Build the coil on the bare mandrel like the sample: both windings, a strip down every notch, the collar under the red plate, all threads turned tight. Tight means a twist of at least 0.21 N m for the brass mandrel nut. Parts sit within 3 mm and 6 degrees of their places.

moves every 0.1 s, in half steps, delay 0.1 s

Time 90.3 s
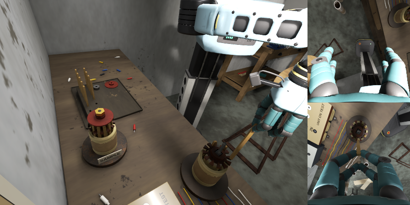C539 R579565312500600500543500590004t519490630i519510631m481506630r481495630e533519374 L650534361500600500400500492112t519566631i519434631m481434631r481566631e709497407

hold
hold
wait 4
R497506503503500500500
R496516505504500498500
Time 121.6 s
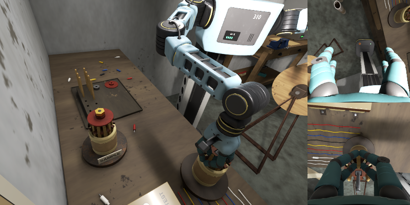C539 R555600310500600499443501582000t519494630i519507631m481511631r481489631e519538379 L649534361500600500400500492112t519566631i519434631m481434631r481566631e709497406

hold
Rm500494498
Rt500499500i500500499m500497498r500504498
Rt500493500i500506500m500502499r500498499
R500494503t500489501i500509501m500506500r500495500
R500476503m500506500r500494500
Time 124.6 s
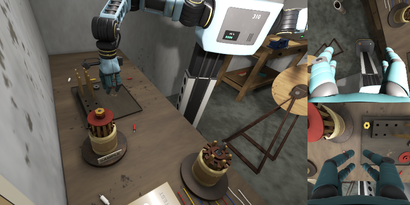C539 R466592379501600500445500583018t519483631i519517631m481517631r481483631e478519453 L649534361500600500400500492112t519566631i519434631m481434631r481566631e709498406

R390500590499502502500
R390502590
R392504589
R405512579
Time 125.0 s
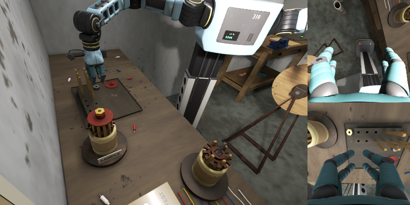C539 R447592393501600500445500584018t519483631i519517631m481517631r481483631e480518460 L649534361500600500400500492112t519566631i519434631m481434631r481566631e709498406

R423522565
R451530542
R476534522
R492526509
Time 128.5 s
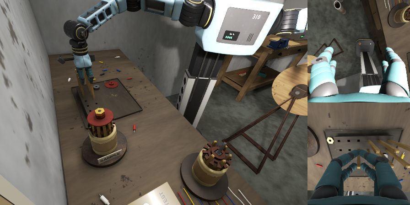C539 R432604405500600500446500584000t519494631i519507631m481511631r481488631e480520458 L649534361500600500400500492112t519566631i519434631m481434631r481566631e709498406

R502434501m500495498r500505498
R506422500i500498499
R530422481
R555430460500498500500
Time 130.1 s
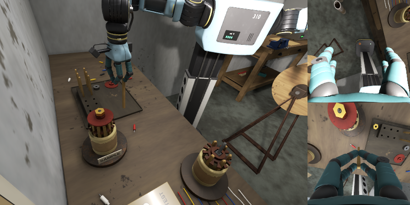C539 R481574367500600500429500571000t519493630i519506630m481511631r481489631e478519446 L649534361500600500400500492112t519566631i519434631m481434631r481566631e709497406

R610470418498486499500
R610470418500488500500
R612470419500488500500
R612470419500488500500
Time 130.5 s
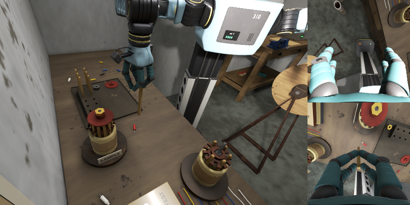C539 R498570353500600500424499565000t519493630i519506630m481511631r481489631e478524429 L649534361500600500400500492112t519566631i519434631m481434631r481566631e709497406

R612470419498486499500
R612470419498486499500e552510384
R612470419498486499500
R612468419497486500500
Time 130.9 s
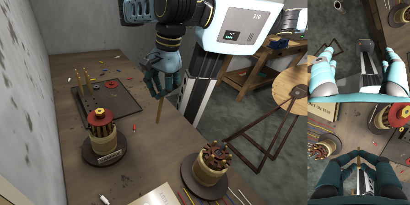C539 R516565340500600501420500559000t519493630i519506630m481511631r481489631e485527410 L649534361500600500400500492112t519566631i519434631m481434631r481566631e709497406

R610468421497486500500
R609470420499486502500
R609470420499484502500
R610472418497484500500
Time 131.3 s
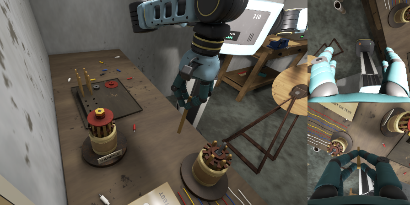C539 R534560326500600501415499553000t519493630i519506630m481511631r481489631e497527393 L649534361500600500400500492112t519566631i519434631m481434631r481566631e709497406

R612474419497482500500
R608476421497484500500
R598486429497488500500
R582498441
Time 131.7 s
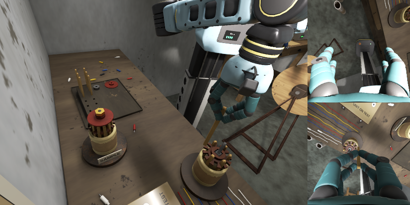C539 R552556312500600501411499545000t519493630i519506630m481511631r481489631e516523379 L649534361500600500400500492112t519566631i519434631m481434631r481566631e709497406

R554516462
R527526481
R507524495
hold
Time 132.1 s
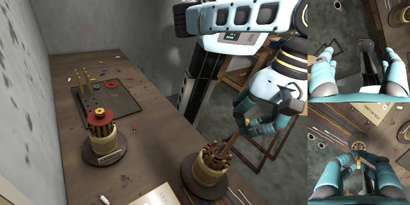C539 R561559306499600500410499543000t519493630i519506630m481511631r481489631e530521374 L650535361500600500400500492112t519566631i519434631m481434631r481566631e709497406

hold
hold
hold
hold
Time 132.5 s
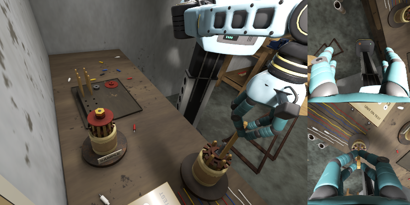C539 R561560306500600500410500543000t519493630i519506630m481511631r481489631e530522374 L649534361500600500400500492112t519566631i519434631m481434631r481566631e709497406

hold
hold
R496500505
hold
hold
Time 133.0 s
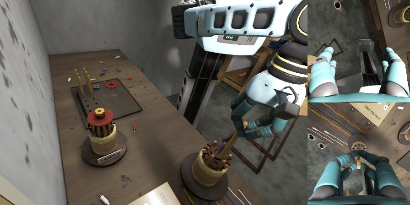C539 R561560306500600500410500543000t519493630i519506630m481511631r481489631e530522374 L649534361500600500400500492112t519566631i519434631m481434631r481566631e709497406

hold
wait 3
R499510504503500500500
R497522503
R499534502
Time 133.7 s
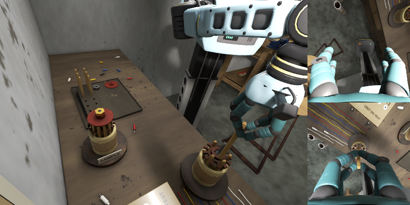C539 R560561306500600500410500543000t519493630i519506630m481511631r481489631e529522374 L649534361500600500400500492112t519566631i519434631m481434631r481566631e709497406

R499540502
R500540503
R499540504
R499544504
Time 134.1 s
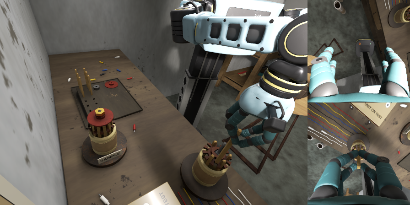C539 R560567306500600501410499543000t519493630i519506630m481511631r481489631e529525374 L649534361500600500400500492112t519566631i519434631m481434631r481566631e709497406

R499552504
R500560503
R500564503
R500576503
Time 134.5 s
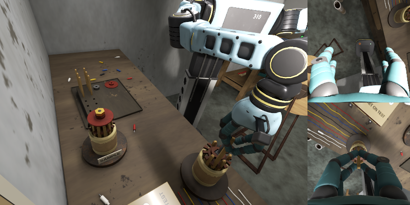C539 R560576306500600501410499543000t519493630i519506630m481511631r481489631e528529375 L649534361500600500400500492112t519566631i519434631m481434631r481566631e709497406

R500584503
R499580504
R499568504
R499554504
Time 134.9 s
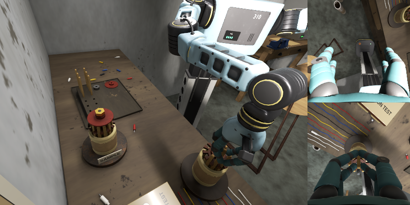C539 R560589306500600501410499543000t519493630i519506630m481511631r481489631e529534375 L649534361500600500400500492112t519566631i519434631m481434631r481566631e709497406

R500542503
R500526503
hold
hold
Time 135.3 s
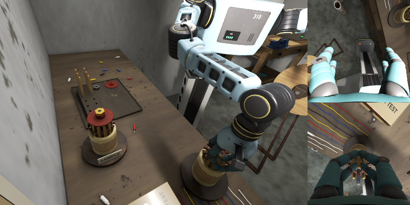C539 R560596306500600501410499543000t519493630i519506630m481511631r481489631e529537375 L649534361500600500400500492112t519566631i519434631m481434631r481566631e709497406

R499500504
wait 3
Rt500500499i500499499m500496498r500504498
Rt500496500i500504500m500500499r500500499
Rt500491501i500509501m500505500r500496500
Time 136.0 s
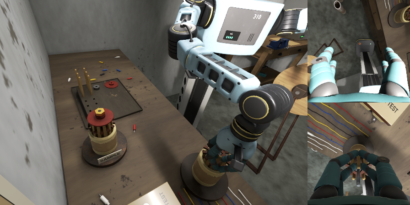C539 R560596306500600501410499543000t519492630i519507630m481511631r481488631e529538376 L649534361500600500400500492112t519566631i519434631m481434631r481566631e709497406

R499494504t500491501i500510501m500506500r500495500
R496478507r500495501
R485464514
R457462534m500501500r500499500
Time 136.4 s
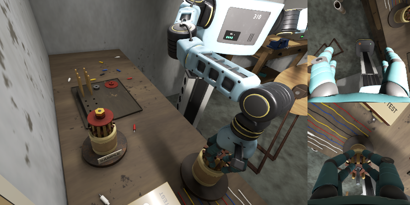C539 R560595306500600501410499543017t519483631i519516631m481517631r481484631e529537376 L649534361500600500400500492112t519566631i519434631m481434631r481566631e709497406

R426470555500502500500
R401482575500508500500
R387490585500514500500
R382494588501518498500
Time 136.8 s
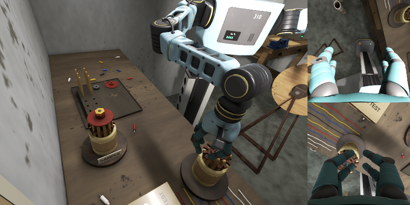C539 R548590314500600500411500545018t519483631i519517631m481517631r481483631e515537381 L650534361500600500400500492112t519566631i519434631m481434631r481566631e709497406

R380498590503518500500
R380498590503516500500
R382500591503514500500
R380500590500514500500
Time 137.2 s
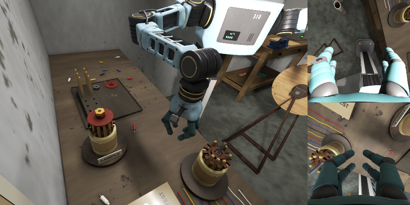C539 R529590328500600500415500553018t519483631i519517631m481517631r481483631e496536395 L649534361500600500400500492112t519566631i519434631m481434631r481566631e709497406

R380500590500514500500
R380500590500514500500
R382500591503514500500
R383500589503512500500
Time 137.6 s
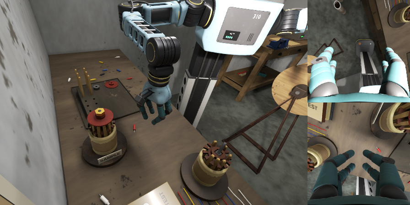C539 R509590342500600499420501560018t519483631i519517631m481517631r481483631e484532412 L649534361500600500400500492112t519566631i519434631m481434631r481566631e709497406

R385500588503512500500
R383500587502512501500
R382500588500514500500
R383500589500514500500
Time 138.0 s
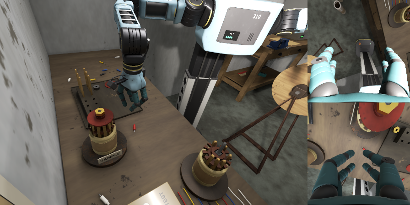C539 R490591356501600500424500565018t519483631i519517631m481517631r481483631e478525429 L649534361500600500400500492112t519566631i519434631m481434631r481566631e709497406

R383498589500514500500e499466578
R385498588502514501500e502474571
R385500588500512503500
R385500588500512503500
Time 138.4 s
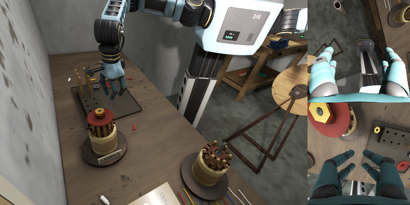C539 R470591370501600500430501571018t519483631i519517631m481517631r481483631e477519443 L649534361500600500400500492112t519566631i519434631m481434631r481566631e709498406

R383500589502512501500
R383500589502514501500
R385500588500514500500
R385500588499516502500
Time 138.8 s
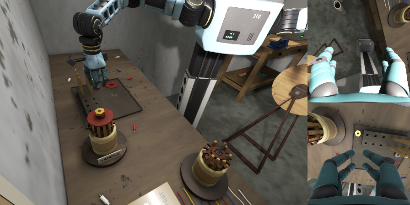C539 R451591384501600500435500576018t519483631i519517631m481517631r481483631e479515452 L649534361500600500400500492112t519566631i519434631m481434631r481566631e709497406

R383500589500516503500
R383502589500516503500
R386506586500516503500e497518492
R398514578
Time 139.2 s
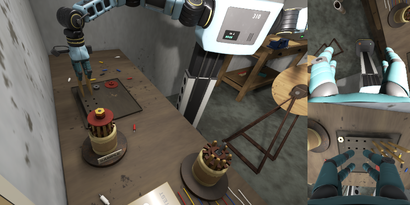C539 R431592398501600500442501582018t519483631i519517631m481517631r481483631e479515454 L649534361500600500400500492112t519566631i519434631m481434631r481566631e709497406

R415522564
R445530542
R473534522
R493526508
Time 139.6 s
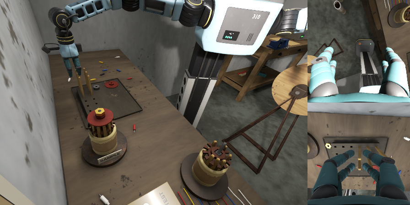C539 R418596408501600500445501584018t519483631i519517631m481517631r481483631e478519451 L649534361500600500400500492112t519566631i519434631m481434631r481566631e709498406

R500514503
hold
hold
hold
hold
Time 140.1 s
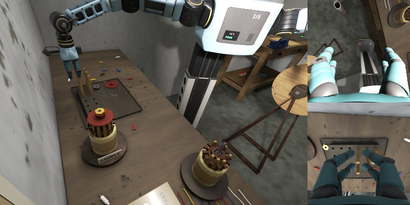C539 R417599408500600500445500584018t519483631i519517631m481517631r481483631e478520449 L649534361500600500400500492112t519566631i519434631m481434631r481566631e709498406

hold
R504498501
R506496500
hold
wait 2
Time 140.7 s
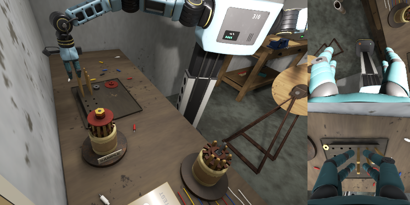C539 R418599408500600500445500583018t519483631i519517631m481517631r481483631e478520450 L649534361500600500400500492112t519566631i519434631m481434631r481566631e709498406

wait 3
R502510501500502500500
R503522500
R503530500
R502528501
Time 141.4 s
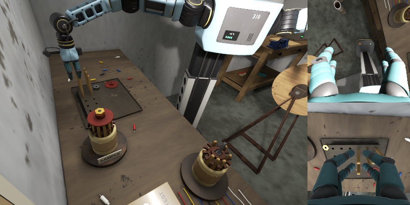C539 R418600408500600500446500584018t519483631i519517631m481517631r481483631e478520449 L649534361500600500400500492112t519566631i519434631m481434631r481566631e709498406

R500518503
hold
R503502503
hold
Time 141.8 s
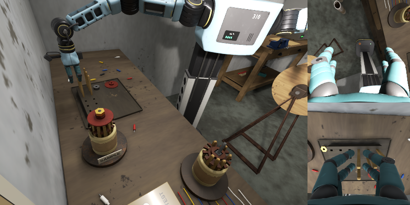C539 R418604408500600500446500584018t519483631i519517631m481517631r481483631e478521447 L649534361500600500400500492112t519566631i519434631m481434631r481566631e709498406

hold
hold
Rt500505500i500495500m500495500r500504500
hold
Rt500505500i500495500r500504500
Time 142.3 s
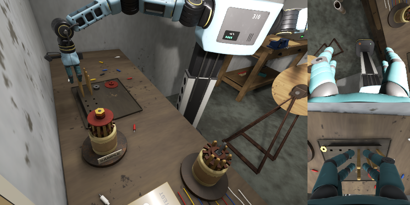C539 R418604408500600500446500584016t519484631i519516631m481516631r481484631e478521447 L649534361500600500400500492112t519566631i519434631m481434631r481566631e709498406

Rt500505500i500495500m500495500r500504500
Rt500505500i500495500m500495500r500504500
Rt500505500i500495500m500498500r500502500
Rt500505500i500495500m500501500r500499500
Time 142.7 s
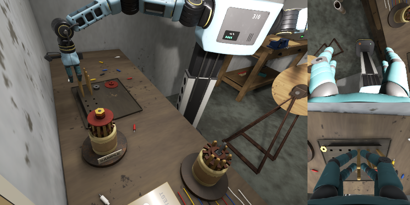C539 R418604408500600500446500584003t519491631i519510631m481511631r481488631e478521447 L649534361500600500400500492112t519566631i519434631m481434631r481566631e709498406

Rt500501499i500497498m500496498r500504498
R502488501t500505497i500491495m500488495r500511495
R502466501i500491495r500512495
R503440503i500493496m500490496r500510496
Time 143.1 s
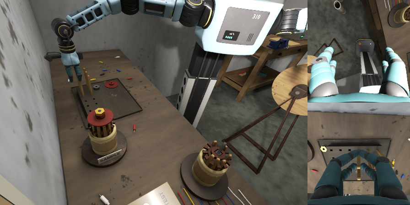C539 R418604408500600500446500584000t519494631i519507630m481511631r481488631e478521447 L649534361500600500400500492112t519566631i519434631m481434631r481566631e709498406

R503420503t500501499i500498499m500495498r500505498
R521418491
R552426471500502500500t500500499i500498499e510474535
R586440450500508500500e510476538
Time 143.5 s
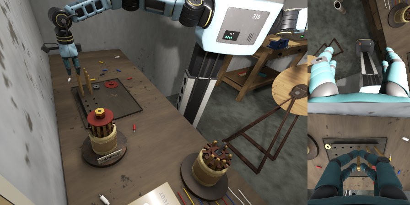C539 R418593407500600500446500584000t519493630i519507630m481510631r481488631e478518451 L649534361500600500400500492112t519566631i519434631m481434631r481566631e709498406

R607452437500520500500t500501500
R618460430498530499500t500502500i500497499
R624466427498534499500
R625470426500534497500
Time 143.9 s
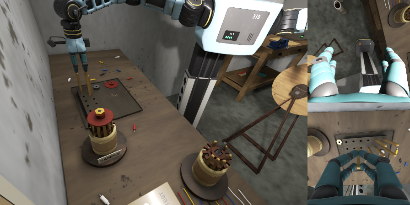C539 R433585398499600500453499588000t519493630i519506630m481510631r481488631e480513457 L649534361500600500400500492112t519566631i519434631m481434631r481566631e709498406

R628472425500530497500
R628472425500528497500
R628474425500528497500e492508472
R628474425498528499500e489518464
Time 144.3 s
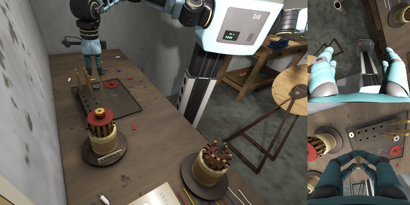C539 R453580386499600500469499595000t519493630i519507630m481510631r481488631e480511456 L649534361500600500400500492112t519566631i519434631m481434631r481566631e709498406

R626474427498528499500
R625472426498526499500
R625472426500526497500
R625474426500526497500
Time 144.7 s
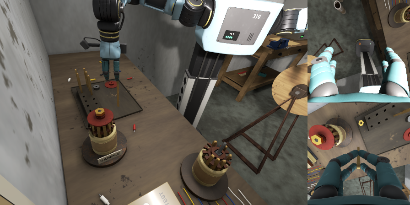C539 R473576373499600500484500599000t519493630i519507630m481510631r481488631e479514450 L649534361500600500400500492112t519566631i519434631m481434631r481566631e709497406

R625474426500526497500
R625474428498526499500
R625472428498526499500
R625472426498528499500
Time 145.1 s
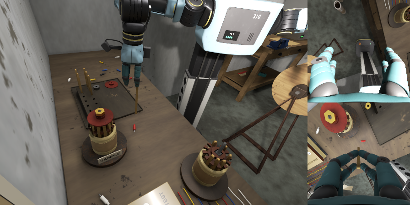C539 R494572361500600501499499600000t519493630i519507630m481510631r481488631e478520436 L649534361500600500400500492112t519566631i519434631m481434631r481566631e709497406

R625472426500528500500
R625472426500528500500
R625472428500526500500
R626472427498528499500e569522377
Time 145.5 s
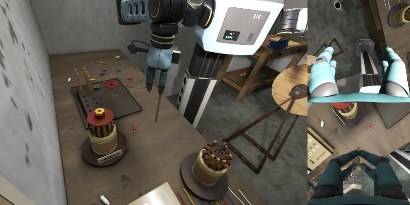C539 R514567348500600501515499599000t519493630i519507630m481510631r481488631e482530416 L649534361500600500400500492112t519566631i519434631m481434631r481566631e709497406

R625474428498528499500e574500387
R625474428497532500500e579474394
R625476428497534500500e584462403
R618482430497530500500e590466411
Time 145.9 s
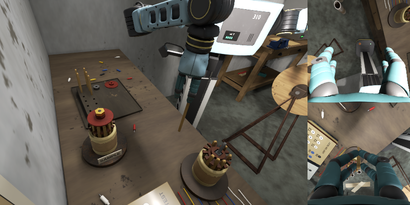C539 R534563336500600501530499595000t519493630i519507630m481510631r481488631e494531397 L649534361500600500400500492112t519566631i519434631m481434631r481566631e709498406

R607490437497520500500e588478425
R583506453e571488445
R550522472e540500471
R520528489e518508489 Le498498499
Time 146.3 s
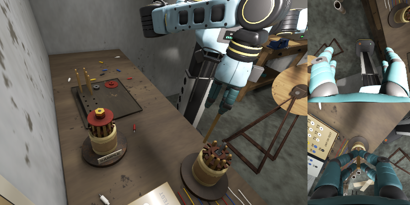C539 R552561325499600501543500590000t519493630i519507630m481510631r481488631e507527384 L649535361500600500400500492112t519566631i519434631m481434631r481566631e709497406

R503520500498500499500
hold
hold
hold
